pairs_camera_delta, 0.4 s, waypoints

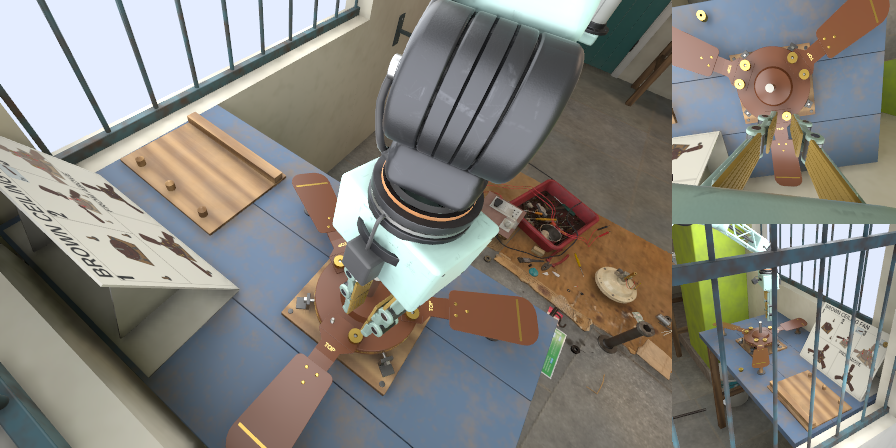R 41 120 481, -13 59 80, 60 69 -41, 28. Camera 610, 12 -58 -81

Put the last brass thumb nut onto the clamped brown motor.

position x=+8 y=-74 z=+25 rotation rx=+4.5 ry=-18.2 rz=-25.4 grip=+8
